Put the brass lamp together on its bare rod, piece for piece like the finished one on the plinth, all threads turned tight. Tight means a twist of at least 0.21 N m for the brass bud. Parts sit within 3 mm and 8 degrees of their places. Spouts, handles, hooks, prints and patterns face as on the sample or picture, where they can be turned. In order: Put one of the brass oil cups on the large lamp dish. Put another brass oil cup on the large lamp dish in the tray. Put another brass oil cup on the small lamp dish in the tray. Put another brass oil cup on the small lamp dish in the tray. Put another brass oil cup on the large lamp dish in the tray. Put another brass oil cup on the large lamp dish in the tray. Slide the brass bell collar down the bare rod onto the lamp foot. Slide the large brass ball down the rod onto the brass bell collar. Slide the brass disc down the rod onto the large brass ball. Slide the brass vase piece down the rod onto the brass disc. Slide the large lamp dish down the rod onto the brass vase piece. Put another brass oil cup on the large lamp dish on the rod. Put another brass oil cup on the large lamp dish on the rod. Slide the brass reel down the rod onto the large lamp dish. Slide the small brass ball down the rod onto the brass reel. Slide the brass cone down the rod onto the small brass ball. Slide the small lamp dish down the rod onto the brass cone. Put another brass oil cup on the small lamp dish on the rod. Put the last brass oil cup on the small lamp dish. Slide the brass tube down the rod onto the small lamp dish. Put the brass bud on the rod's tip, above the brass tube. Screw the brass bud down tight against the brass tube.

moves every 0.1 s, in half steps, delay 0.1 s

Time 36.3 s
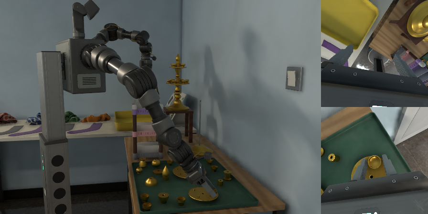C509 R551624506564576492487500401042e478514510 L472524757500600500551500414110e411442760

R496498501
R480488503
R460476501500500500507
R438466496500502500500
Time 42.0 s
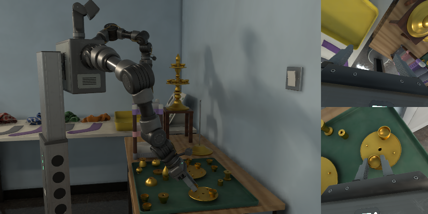C509 R534624518564576493489500401032e476510507 L472524757500600500551500414110e410442760

hold
hold
R500500500500500500511
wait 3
R491492502
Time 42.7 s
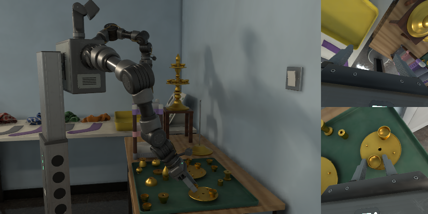C509 R534624518564576493489500401043e476510507 L472524757500600500551500414110e410442760

R474478503
R452464498500500500507
R429458492
R416466481
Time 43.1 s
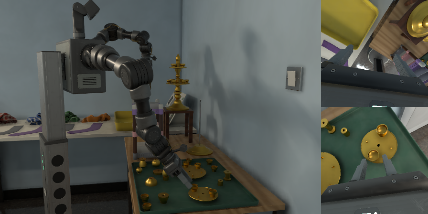C509 R524617518564577493489500401043e474503504 L472524757500600500551500414110e411442760

R412484468500498500500
R408500460
R406506458
R406502460
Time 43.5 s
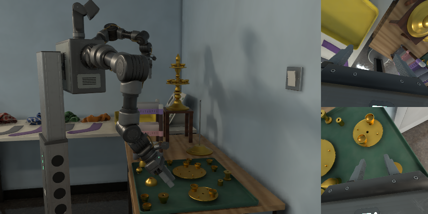C509 R507616511564577493489500401050e472500502 L472524757500600500551500414110e410442760

R407490462
R415488469
R430498475
R453514484
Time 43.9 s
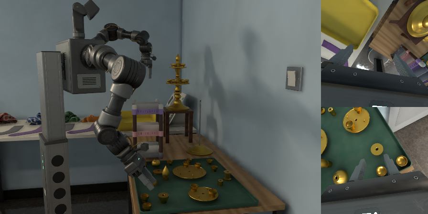C509 R487614503564577493489500401050e468505501 L472524757500600500551500414110e410442760

R476530491
R490528497
R498514499
R500504500500502500500
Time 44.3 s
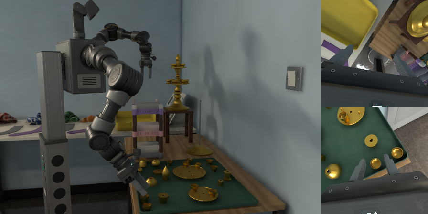C509 R483619502564577493490500401050e466511501 L472524757500600500551500414110e410442760

hold
hold
R499516502
R499534504
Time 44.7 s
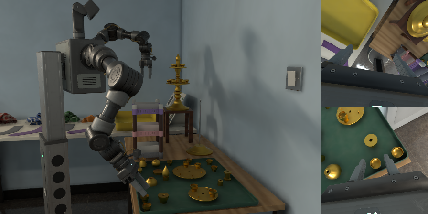C509 R484619502564577493489500401050e466511501 L472524757500600500551500414110e410442760

R499538504e499534510
R499528502
R501516502
hold
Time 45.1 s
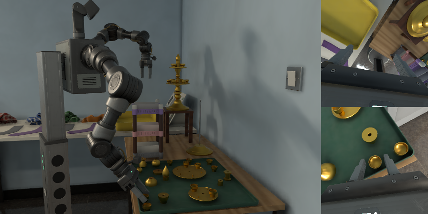C509 R484627503564577493489500401050e465518503 L472524757500600500551500414110e410442760

R498500499
R498500499500500500460
R498500499500500500460
R500500500500500500460
R500498500500500500460
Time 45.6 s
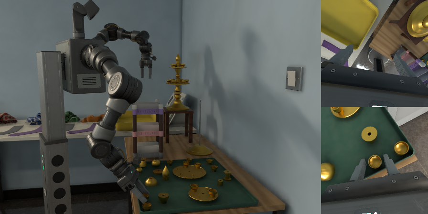C509 R483627503564577493489500401041e465518503 L472524757500600500551500414110e410442760

hold
hold
R500496500
R505478506500498500500
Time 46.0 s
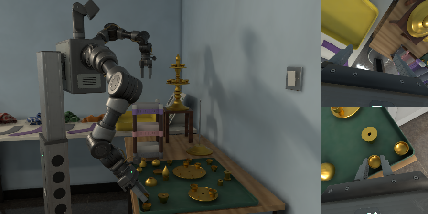C509 R483627503564577493489500401032e465518503 L472524757500600500551500414110e410442760

R511458514500496500500
R530452534500492500500
R548462556500488500500
R565480576500484500500
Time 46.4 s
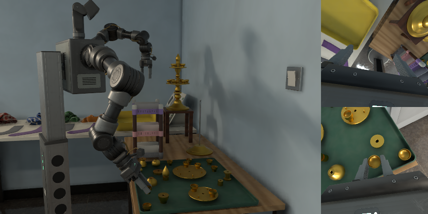C509 R488619508564577495493500400032e467511502 L472524757500600500551500414110e411442760

R570496581500482500500
R573504584500482500500
R573502584502482501500
R571494584502482501500
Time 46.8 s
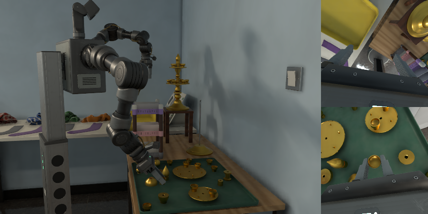C509 R503618525564577503505500400032e471507503 L472524757500600500551500414110e410442760

R569486585500482500500
R560484593500480500500
R550488598500478500500
R540498597500478500500
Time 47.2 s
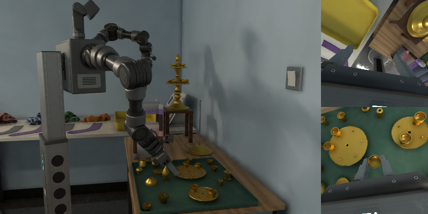C509 R517616544563577512519500402032e474506505 L472524757500600500551500414110e410442760

R534508589500480500500
R523522563502486501500
R513528535e513530519
R504520514500498500500e511518514
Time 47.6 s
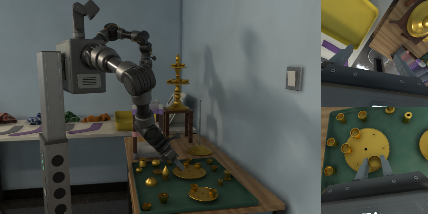C509 R523619560561577520531500405032e477511508 L472524757500600500551500414110e410442760

hold
hold
hold
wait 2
R496506499
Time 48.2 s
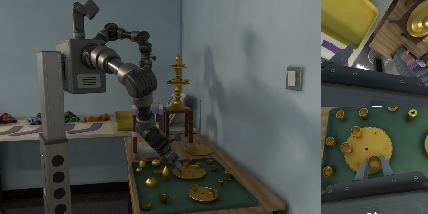C509 R523620561561577520532500405032e478514510 L472524757500600500551500414110e410442760

R492512498
R492516498
R496516501
hold
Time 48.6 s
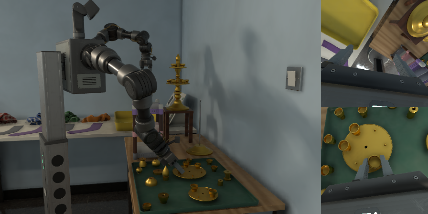C509 R522623561561576521532500405032e478515510 L472524757500600500551500414110e410442760

R500504500
hold
hold
R500500500500500500511
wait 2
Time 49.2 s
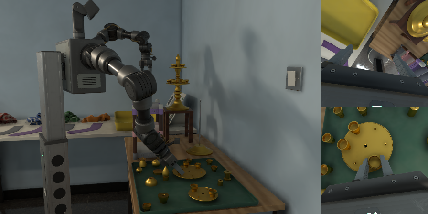C509 R522624561561577520532500405034e478517511 L472524757500600500551500414110e410442760

hold
R495488496
R484468491
R473450471500506500507
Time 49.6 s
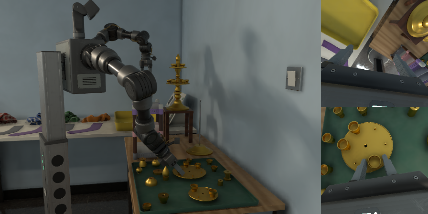C509 R521622560561577520532500405043e478514510 L472524757500600500551500414110e410442760

R467440449500512500500
R468450424500520500500
R475472403500528500500
R474492390501532498500
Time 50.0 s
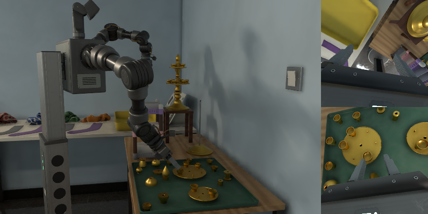C509 R515611548563577513521500402050e474502504 L472524757500600500551500414110e411442760

R469502387501534498500
R459508392500536500500
R450508393500538500500
R447508397500538500500
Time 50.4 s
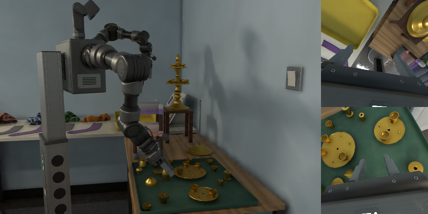C509 R507612524564577497495500400050e472500502 L472524757500600500551500414110e410442760

R447506397498536499500
R445502396498534499500
R445498396500532500500
R447498403500530500500
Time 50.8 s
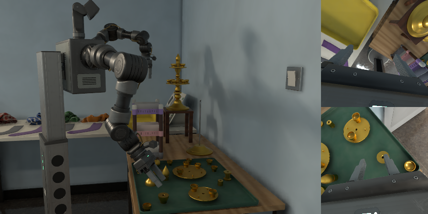C509 R496613502561577481470500405050e470500501 L472524757500600500551500414110e410442760

R451504412500526500500
R463516435500518500500
R478530462498510501500
R490530485
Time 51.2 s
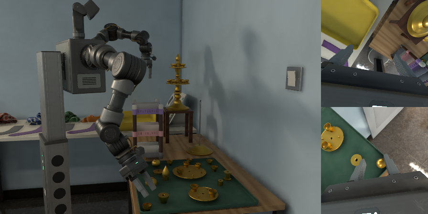C509 R487614486558577472456501410050e469501501 L472524757500600500551500414110e410442760

R499516498500502500500
hold
hold
hold
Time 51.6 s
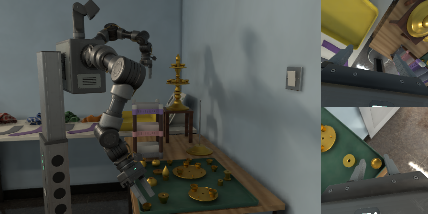C509 R486618484557577470454500411050e468505501 L472524757500600500551500414110e410442760

hold
R500514500
R500528500
R500532500
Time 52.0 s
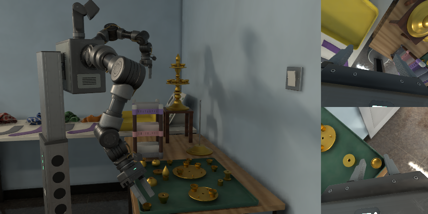C509 R486619484557577470454500411050e468506501 L472524757500600500551500414110e410442760

R500524500
R500514500
hold
hold
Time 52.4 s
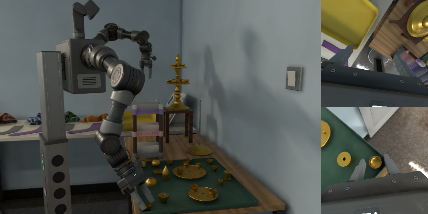C509 R486624484557577470454500411050e467511502 L472524757500600500551500414110e410442760

R499498502500500500460
R500498500500500500460
R500500500500500500460
R500500500500500500467
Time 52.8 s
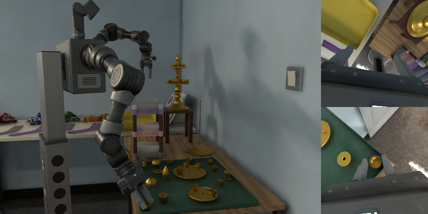C509 R486624485557577470454500411033e467510502 L472524757500600500551500414110e410442760

R499496502
R503476505
R511454512500498500500
R530446534500492500500
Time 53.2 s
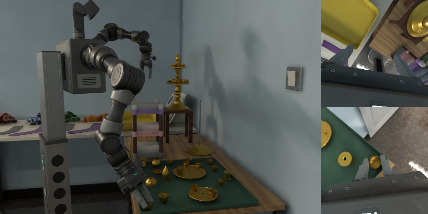C509 R487622485557577470454500411032e468509502 L472524757500600500551500414110e411442760

R547452560500486500500
R562468579500482500500
R570486588500480500500
R571498590500476500500
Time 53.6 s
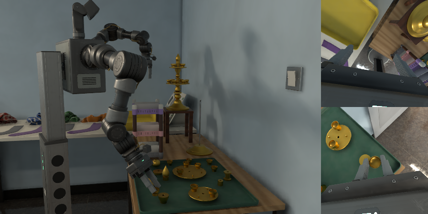C509 R496613496559577475461500408032e470498501 L472524757500600500551500414110e411442760

R569500589500474500500
R570500594500472500500
R568498595500472500500
R565498597502474501500
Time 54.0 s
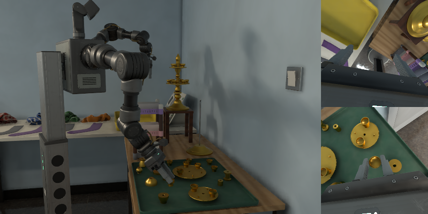C509 R513613518563577488482499402032e473499503 L472524757500600500551500414110e411442760

R563498596502476501500
R563498596500478500500
R561498595500480500500e523524519
R560506595500484500500
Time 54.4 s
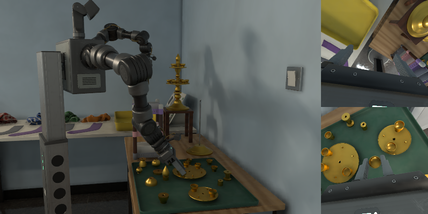C509 R525612536564577498497500400032e475502504 L472524757500600500551500414110e411442760

R555512587501486498500
R536524561500490500500
R519528533
R508520515
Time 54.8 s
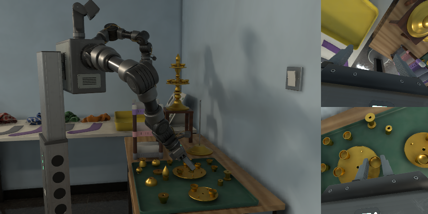C509 R536615553564577505507500400032e480510510 L472524758500600500551500414110e410442760

hold
hold
hold
hold
hold
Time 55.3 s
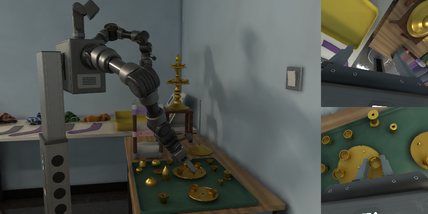C509 R537618555564577505508500400032e481513512 L472524757500600500551500414110e410442760

R498506499
R498512499
R498516499
R498514499500498500500
